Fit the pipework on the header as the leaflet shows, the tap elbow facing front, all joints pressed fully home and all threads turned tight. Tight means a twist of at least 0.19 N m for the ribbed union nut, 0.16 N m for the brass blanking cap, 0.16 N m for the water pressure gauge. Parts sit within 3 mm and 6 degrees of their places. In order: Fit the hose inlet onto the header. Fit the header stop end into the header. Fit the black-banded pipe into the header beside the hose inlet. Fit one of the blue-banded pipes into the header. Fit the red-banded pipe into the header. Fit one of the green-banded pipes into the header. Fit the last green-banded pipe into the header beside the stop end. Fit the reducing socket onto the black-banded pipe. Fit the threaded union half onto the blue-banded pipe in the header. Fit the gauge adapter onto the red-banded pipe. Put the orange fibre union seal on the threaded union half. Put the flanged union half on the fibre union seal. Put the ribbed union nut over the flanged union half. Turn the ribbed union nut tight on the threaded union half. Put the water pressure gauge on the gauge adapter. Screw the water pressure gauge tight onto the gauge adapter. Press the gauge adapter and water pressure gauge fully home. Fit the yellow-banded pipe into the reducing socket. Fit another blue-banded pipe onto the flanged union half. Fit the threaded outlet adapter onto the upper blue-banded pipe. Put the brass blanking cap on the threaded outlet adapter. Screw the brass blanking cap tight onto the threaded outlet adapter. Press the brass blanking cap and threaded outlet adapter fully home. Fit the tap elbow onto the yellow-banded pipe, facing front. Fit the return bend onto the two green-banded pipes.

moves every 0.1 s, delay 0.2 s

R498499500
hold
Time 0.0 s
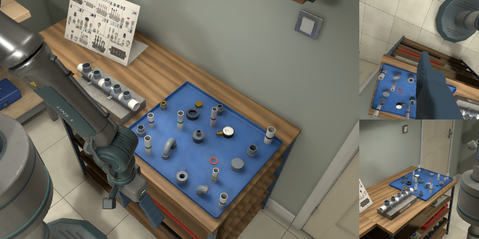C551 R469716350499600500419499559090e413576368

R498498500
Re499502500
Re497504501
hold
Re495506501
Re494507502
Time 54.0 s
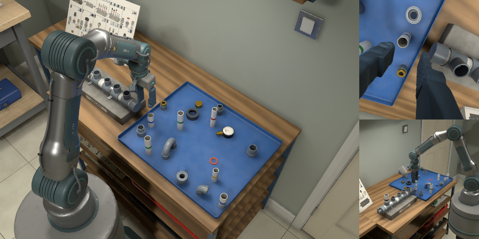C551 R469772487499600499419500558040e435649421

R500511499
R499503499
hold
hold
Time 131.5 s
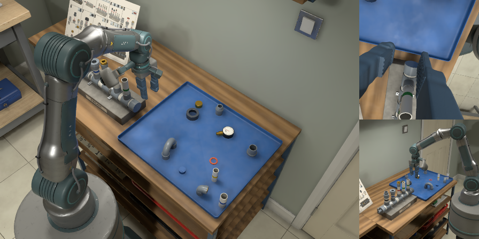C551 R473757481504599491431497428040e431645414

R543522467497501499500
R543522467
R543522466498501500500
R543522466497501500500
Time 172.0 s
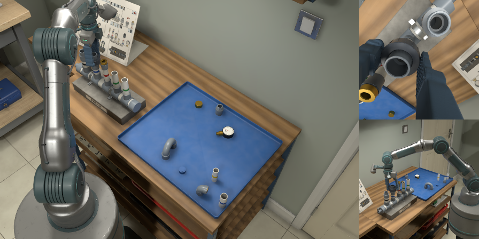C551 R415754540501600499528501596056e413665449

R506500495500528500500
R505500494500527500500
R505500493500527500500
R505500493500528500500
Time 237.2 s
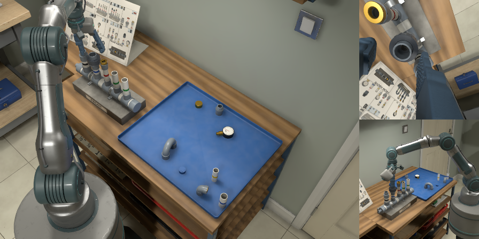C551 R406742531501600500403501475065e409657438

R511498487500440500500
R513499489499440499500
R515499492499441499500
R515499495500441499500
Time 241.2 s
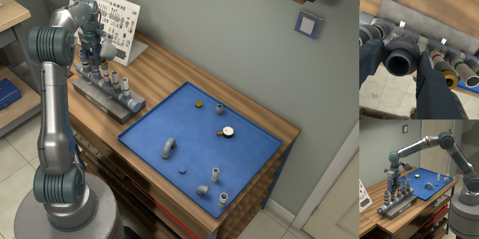C551 R418754529500600500574500433055e414657439

R494499495500527500500
R494499495500527501500
R494499496500528501500
R494499497500528501500
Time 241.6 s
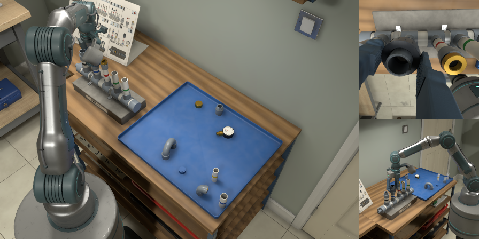C551 R416754527501600500543500410055e413656437

R493499498499528500500
R493499498499527500500
R494499499500527500500
R494499500500528500500
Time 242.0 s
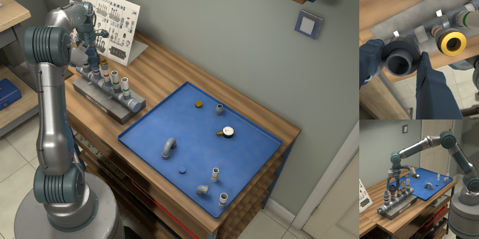C551 R413754526501600499505499400055e412656438

R494499500500528501500
R493499501500528501500
R494499501500527500500
R494499502500527500500
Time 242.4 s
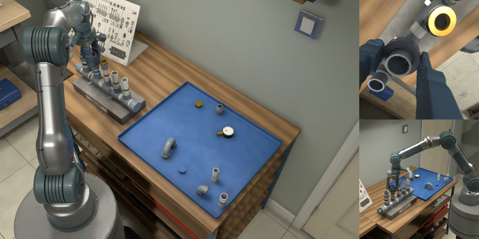C551 R411754527500600499467499406055e411656438

R495499503500528500500
R496499503500528501500
R496499503500528501500
R496499504500528500500
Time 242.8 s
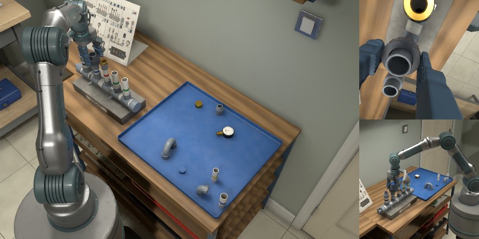C551 R408754528501600499433500426055e410657439

R496499504500528500500
R497499505501527500500
R498499505501527500500
R498499505500527500500
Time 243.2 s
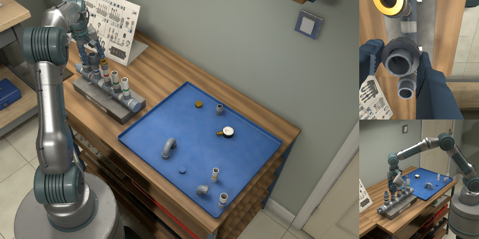C551 R407754530501600499410500457055e410659441

R499499505500528501500
R500499505501528501500
R501499505501528500500
R501500505500527500500
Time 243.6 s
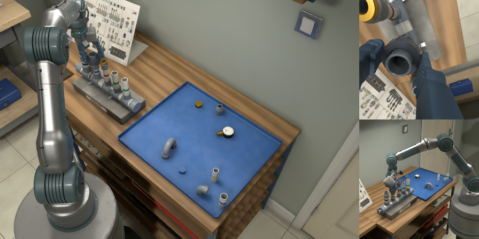C551 R406754533500600499400500494055e410660443

R501500505500527500500
R502499505500528500500
R503499504500528500500
R504499504501528500500
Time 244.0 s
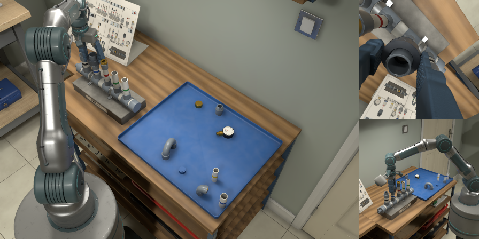C551 R407754536500600499405501532055e410662445

R504499504501528500500
R505499504501528500500
R505499503500527500500
R505499502500527500500
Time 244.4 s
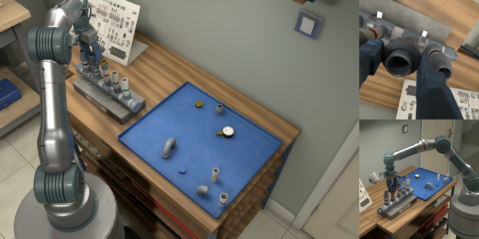C551 R408754538500600499425501566055e410664447

R506499502500528500500
R506499501501528500500
R507499501501528500500
R506499500500527500500
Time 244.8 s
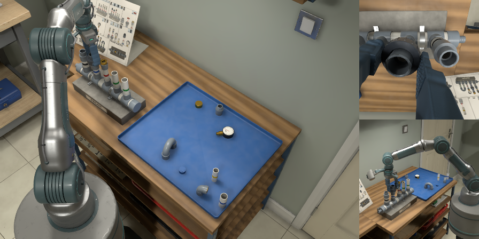C551 R410754539500600499456501590055e412665448

R507499500500527500500
R507499499500527499500
R507499498500528499500
R507499498500528500500
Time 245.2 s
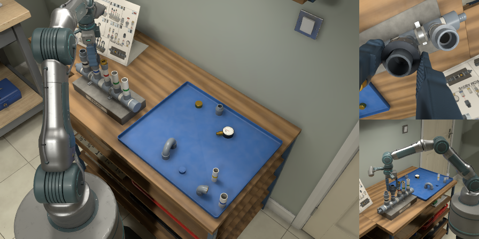C551 R412754540499600499488501599055e412665448

R507499497500528500500
R507499496500528500500
R506499495500527500500
R505499495500527500500
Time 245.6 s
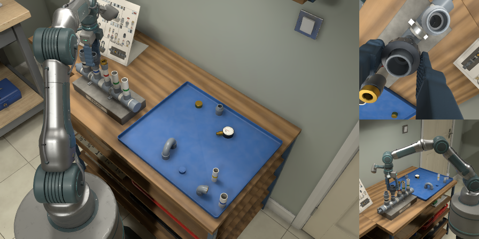C551 R415754540500600499532501595055e414665448

R505499495500527499500
R505499494500528499500
R505499493500528500500
R504498493500528500500
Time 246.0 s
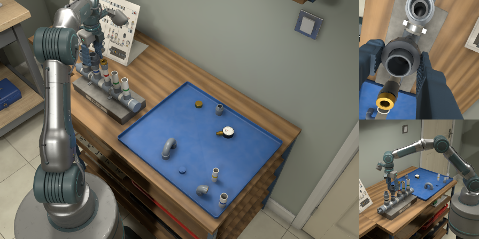C551 R418754538500600500565500576054e415663447

R504498493500527500500
R503498493500527500500
R502499493500527500500
R501499493499523500500
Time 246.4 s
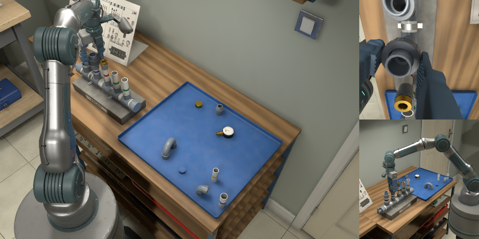C551 R419755536500600500589500545054e415662445

R501499494499516500500
R501498496500508500500
R500498498500503500500
hold
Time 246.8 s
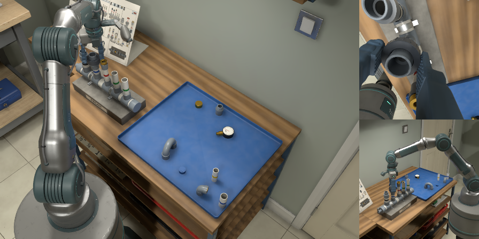C551 R420755534500600499598500519055e415661444

R500499499
hold
R500498499500500500509
R500497499
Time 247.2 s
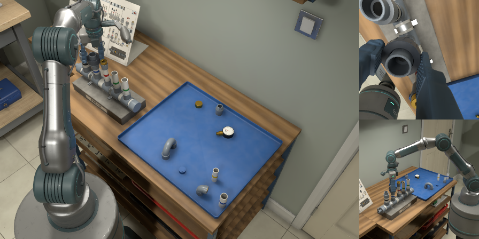C551 R420755534500600499599500516054e415661444

R501492499500500500511
R503484499
R503477499
R502476499
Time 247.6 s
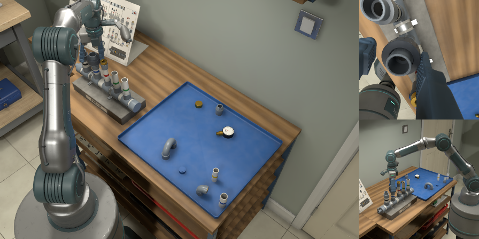C551 R420752534500600499599500516065e416661443

R500482500501495500500
R499491502500488500500
R498497504500478500500
R497499507500468500500
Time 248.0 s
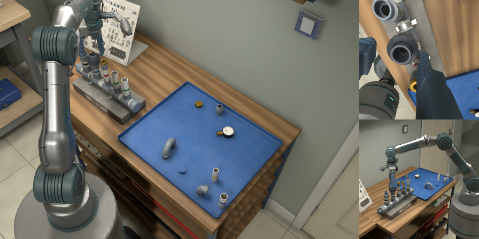C551 R421745535500600500597500523065e416660442

R494498508501458500500
R491498509501449500500
R489499508501443500500
R487499507500440500500
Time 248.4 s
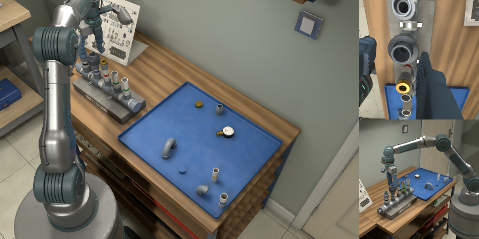C551 R418745539500600499571500571065e415662445

R485498504501440500500
R484498500501440500500
R485498496501440500500
R485499494500440500500
